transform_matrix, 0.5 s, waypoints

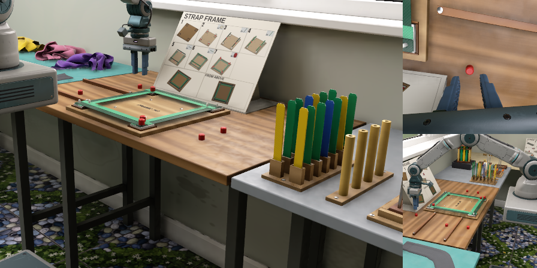R 683 137 63, 0 0 -100, -20 98 0, 30. Base. Camera -550 -1202 422, 73 62 -31, 65 -76 3
matrix: -0.981 -0.196 0.001 0.683 -0.196 0.981 0.000 0.137 -0.001 0.000 -1.000 0.063; gripper: 0.030
base: 0.000 0.000 0.000

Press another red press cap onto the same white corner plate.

matrix: -0.980 -0.198 0.003 0.683 -0.198 0.980 0.003 0.137 -0.004 0.002 -1.000 0.026
